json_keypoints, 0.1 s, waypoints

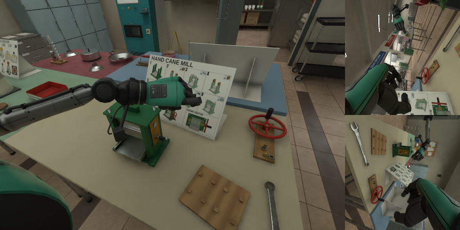R 468 -299 1081, 80 16 -58, -19 98 1, 26, tips 15 19 124, 15 76 125, 6 43 74, -10 40 66, -21 39 60. L 470 165 1043, 70 -23 -68, -8 92 -40, 18, tips 17 -23 107, 17 -69 108, 6 -44 74, -10 -40 66, -22 -39 60. Base. Head 26 33. Camera 135 39 1306, 68 36 -64, 43 -90 -5
{"right": {"points": [372.4, -318.7, 1150.5, 473.0, -321.5, 1081.1, 464.0, -276.6, 1081.5], "thumb": [14.5, 18.8, 124.1], "index": [14.8, 75.8, 125.0], "middle": [6.2, 43.2, 74.1], "ring": [-9.8, 40.4, 66.0], "little": [-21.4, 38.6, 60.0]}, "left": {"points": [385.7, 193.4, 1124.1, 468.0, 182.9, 1035.3, 471.0, 147.8, 1050.4], "thumb": [17.1, -23.1, 106.5], "index": [17.0, -69.1, 107.7], "middle": [6.2, -43.8, 74.1], "ring": [-10.1, -39.6, 66.3], "little": [-21.6, -38.7, 59.9]}, "base": [0.0, 0.0, 0.000], "head": [0.449, 0.578]}

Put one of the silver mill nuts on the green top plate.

{"right": {"points": [372.7, -317.4, 1151.1, 472.8, -320.7, 1081.1, 463.9, -275.8, 1081.2], "thumb": [14.7, 19.2, 124.1], "index": [14.7, 76.2, 125.0], "middle": [6.2, 43.3, 74.3], "little": [-21.8, 39.6, 59.2]}, "left": {"points": [412.8, 161.4, 1113.4, 484.8, 150.7, 1016.5, 491.2, 120.2, 1030.7], "thumb": [17.0, -24.6, 105.9], "index": [17.4, -66.7, 107.2], "middle": [6.2, -43.8, 74.2], "ring": [-10.2, -39.7, 65.4], "little": [-21.4, -38.6, 59.9]}, "base": [0.1, -0.5, 0.000], "head": [0.441, 0.581]}
